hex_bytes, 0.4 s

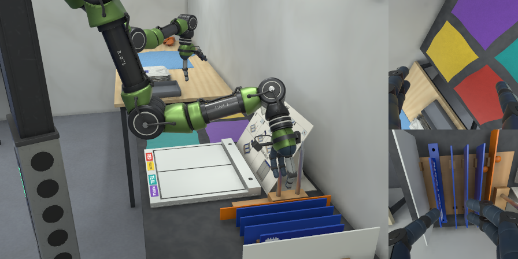R 239 561 918, 10 99 3, -20 -1 98, 39, tips 0 -28 146, 12 28 146, -12 28 146. L -5 501 1875, 34 87 37, -58 50 -64, 126, tips 0 75 145, 12 -74 147, -12 -74 147. Base. Camera 795, -1 41 91, 100 2 0

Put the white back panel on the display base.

72147D9E583788F87CAFE800800800800800800800800800800800800800800800000800800800800800800800800800800800800
